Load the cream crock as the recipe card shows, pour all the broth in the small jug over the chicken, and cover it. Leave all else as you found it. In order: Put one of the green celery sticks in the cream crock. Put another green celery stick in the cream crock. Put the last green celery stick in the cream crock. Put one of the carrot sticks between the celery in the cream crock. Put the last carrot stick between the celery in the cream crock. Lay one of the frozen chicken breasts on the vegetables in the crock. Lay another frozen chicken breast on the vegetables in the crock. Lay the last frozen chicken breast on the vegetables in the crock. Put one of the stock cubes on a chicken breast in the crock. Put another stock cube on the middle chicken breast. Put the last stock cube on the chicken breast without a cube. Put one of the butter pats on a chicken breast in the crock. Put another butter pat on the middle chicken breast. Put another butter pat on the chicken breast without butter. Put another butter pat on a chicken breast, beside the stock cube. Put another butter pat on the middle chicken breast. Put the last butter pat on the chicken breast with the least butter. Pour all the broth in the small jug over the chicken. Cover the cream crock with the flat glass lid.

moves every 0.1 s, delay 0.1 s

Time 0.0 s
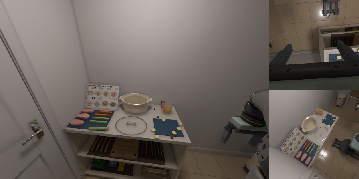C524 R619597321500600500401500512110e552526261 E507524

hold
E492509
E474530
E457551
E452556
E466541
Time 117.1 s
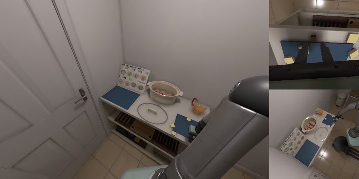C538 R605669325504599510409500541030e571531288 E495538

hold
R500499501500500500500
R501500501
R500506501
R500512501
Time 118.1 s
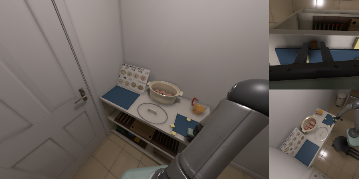C538 R605679325504599510409500542030e578537294 E495538

R501501500
R500500500500500500483
hold
R500500500
hold
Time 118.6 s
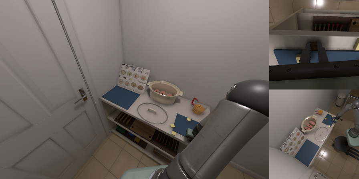C538 R606680326504599510409500542015e579538295 E495538

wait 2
R500491501
R500481504
R498473518500501500500
R497468534
R496468545500501500500
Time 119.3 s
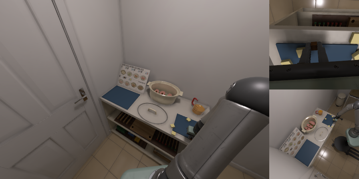C538 R605673329504599510409500542015e573534293 E495538

R496470551500502500500
R496471555500502500500
R495471555500502500500
R495471554
R496471554500501500500
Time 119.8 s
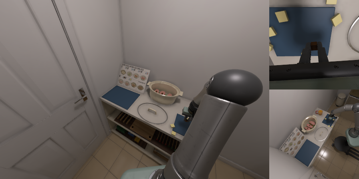C538 R603655357505599509411500545015e563533300 E495538

R496471555501502500500e498509517
R495471555501502500500e500511519
R495472555500502500500
R494476557
R495482559501501499500
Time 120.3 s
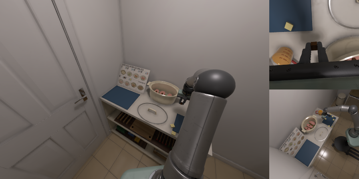C538 R600639388505599509412500548015e561539311 E495538

R496488560501502499500
R495496561501502500500
R496503560501502500500
R497508553
R497511545501501499500
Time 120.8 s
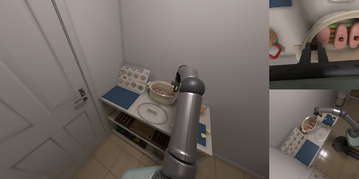C538 R598634421505599509414500551015e562560333 E495538

R498510533
R499507522501501500500
R500503511
hold
hold
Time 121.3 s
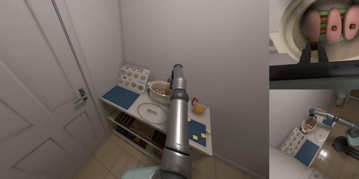C538 R596639437506599509415500553015e564587346 E495538

hold
R500506500
R500514500
R500525500
R500535500
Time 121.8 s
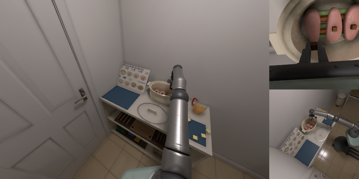C538 R596641437506599510415500553015e564586346 E495538

R500540500
R500539500499500500500
R500531500
R500522500
R500514499
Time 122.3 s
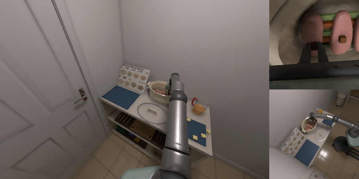C538 R596661437506599509415500553015e564590347 E495538

R500511500500500500509
hold
R500501500
hold
hold
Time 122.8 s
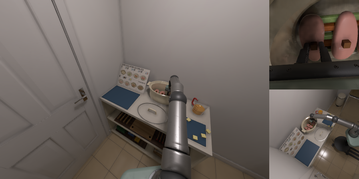C538 R596666437506599509415500553024e564592347 E495538

hold
R500492500
R500481500
R500465500
R501453498500499500500
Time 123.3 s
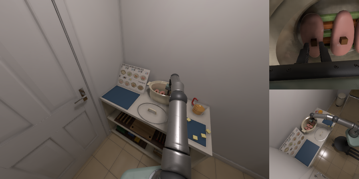C538 R596660437506599509415500553024e564590347 E495538

R502448490499495499500
R503449479498491498500
R505459465497484496500
R508471453495478494520
R509483445493475493500
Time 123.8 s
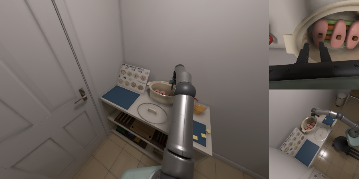C538 R598635425509599507406506535024e563569339 E495538

R510494442492474494500
R510508442491474495500
R509519443491474495500
R508525445491475495500
R509527445490475495500
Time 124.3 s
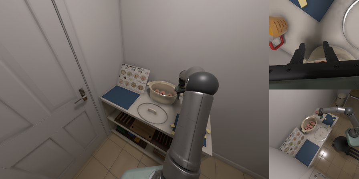C538 R603637393519598500403519484044e560544319 E495538

R509528446489476496500e504487480
R509528446490476497500
R509527446490476497500
R508527447489476497500
R508527447488477497500
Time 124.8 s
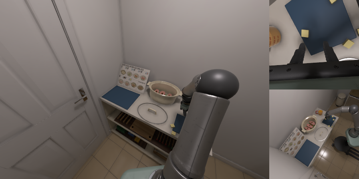C538 R608651366527596493421518442044e561537308 E495538

R509527447488477498500
R509525449488478498500
R508523454489481499500
R505517467492486499500
R503510480495491499500
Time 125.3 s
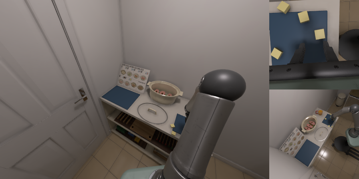C538 R613666336536592485456503410044e563536305 E495538

R501505491
hold
hold
hold
R502504499
R504510498
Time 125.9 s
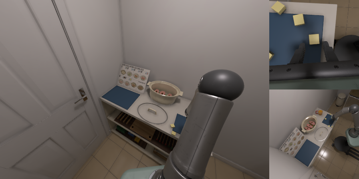C538 R613668332538591485461500408044e563536306 E495538

R506515498
R507517498
R506515498
R504511498499500500500
R502506499
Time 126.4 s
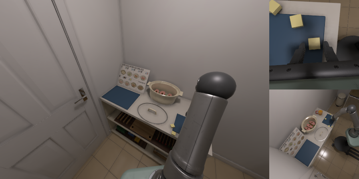C538 R616676331537591485461500408044e566541312 E495538

hold
hold
R500500500500500500483
hold
hold
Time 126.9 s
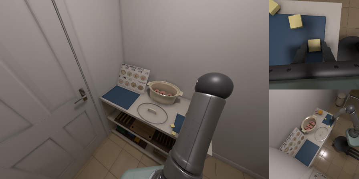C538 R617677331537591484461500408029e566542313 E495538

hold
hold
R500500500500500500497
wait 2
R500492500
R498482503500499500500
R491473514500494502500
R484467526500489503500
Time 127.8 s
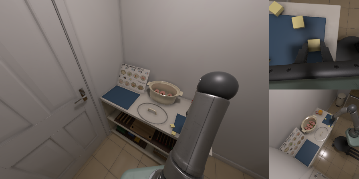C538 R616672332537591484463499407029e566540310 E495538

R479465536500486503500
R474466543501483504500
R472468546501481504500
R473469546501481503500
R473471547501482503500
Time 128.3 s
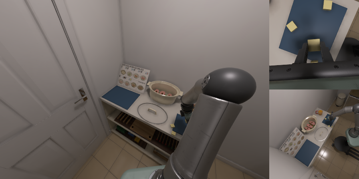C538 R603653354534594497493499400029e560532300 E495538

R474472549501482502500
R475475551502481501500
R476479554502481501500
R478483556502482501500
R480487557502482500500
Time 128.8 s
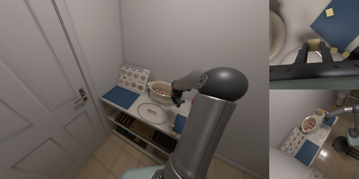C538 R589639383530595510529501404029e558532302 E495538

R482491558502483499500
R483495560502483499500
R485499561502484499500
R487502561503485498500
R487503561503485498500
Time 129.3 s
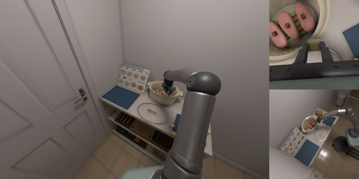C538 R579636416526594522558503419029e561544317 E495538

R487503561503485497500
R488503561503485497500
R488503560503485497500
R489502555503487497500
R490502547503489497500
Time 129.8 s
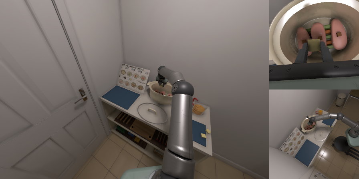C538 R573637447523592532578503437029e559567338 E495538

R493502535503492497500
R496501522502495498500
R499500510
R500500503
hold
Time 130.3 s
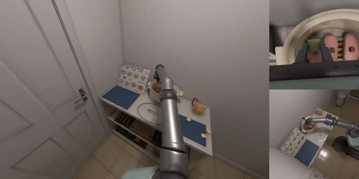C538 R570638463521590538585502448029e551590350 E495538

hold
R500507500
R501514500499500500500
R501526500
R499537500498500500500
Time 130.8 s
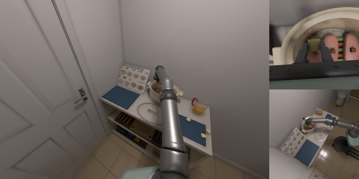C538 R570642463522590538585501448029e551591351 E495538

R500540500
R499540501498500500500
R500531500
R500522500
R501515500
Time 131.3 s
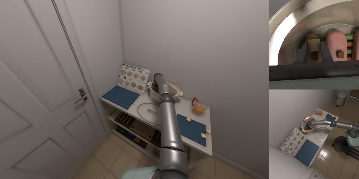C538 R569661463522591535585500448029e551601352 E495538

R500512500500500500509
hold
hold
hold
hold
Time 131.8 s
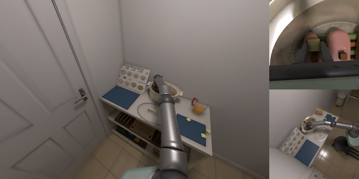C538 R569665463522591535585500448029e551603353 E495538

hold
hold
hold
R500491500
R500480500
R500463500501500500500
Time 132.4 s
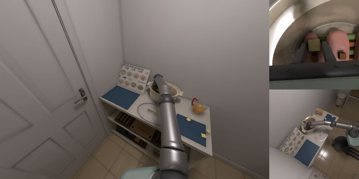C538 R570663463522591535585500448038e551602353 E495538

R501451498502500500500
R504448488502501500500e515451485
R507455476501503501500
R511468464500504502500
R514482453499506502506
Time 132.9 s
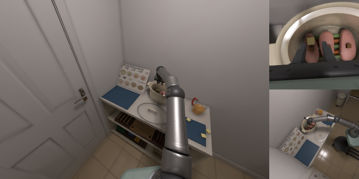C538 R571640458522590537584502446038e556580346 E495538

R517489444498507502500
R518491440498507502500
R519493439498508502500
R520496439497508502500
R523501440497508502500
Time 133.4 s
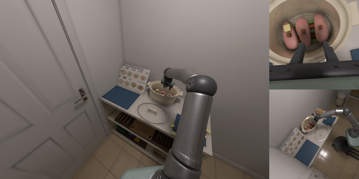C538 R582632424524592532575503434044e565550323 E495538

R526507442497509502500
R528516445497509502500
R530522449497509502500
R532529454497510502500
R533534458498510502500
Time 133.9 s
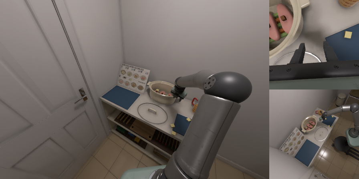C538 R597639393526594524562503422044e567537305 E495538

R533539463498509501500
R534542466498508500500
R532541469498508500500
R529537471498508501500
R522528478499506501500
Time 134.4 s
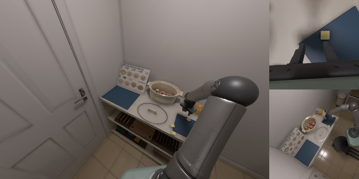C538 R614659375527595517550501413044e575541304 E495538

R514518487499504500500
R506508494
hold
hold
hold
R501504501
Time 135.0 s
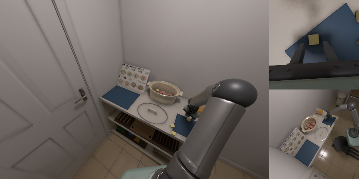C538 R621668368527595513544500410044e579544306 E495538

R503510502
R504516503
R505518503
R504516502
R503512502
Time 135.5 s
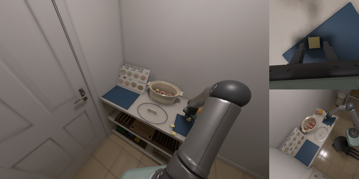C538 R622674369527595513544500410044e581548310 E495538

hold
hold
hold
R500501500500500500483
hold
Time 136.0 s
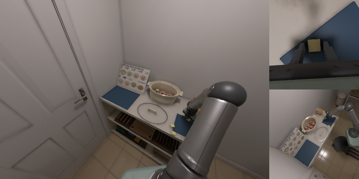C538 R623677370528595513544500410044e582551312 E495538

R500500500
R500500500500500500497
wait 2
R500492500
R498483502
R493472507500498500500
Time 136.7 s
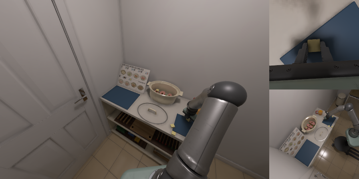C538 R623676370528595513544500410029e581550311 E495538

R487463513500495500500
R480457519500494500500
R475456524500493501500
R472456528500492501500
R473457528500491500500
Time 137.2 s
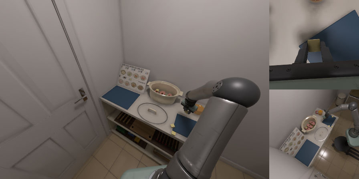C538 R614656378526595516552500414029e576541304 E495538

R473460532501491500500
R474464537501491500500
R475471543501490500500
R476478547501490500500
R479487551501491500500
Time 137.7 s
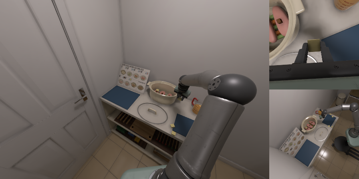C538 R600635398523595521566501425029e571540305 E495538

R481495555501491500500
R484502556501492499500
R486507556501492499500
R488510556501492499500
R489511555502493499500
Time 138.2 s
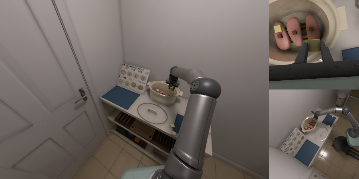C538 R590632428519595525578501437029e571556325 E495538

R490509548502493499500
R492508540502494499500
R495506530501496499500
R496503520501498499500
R498501509
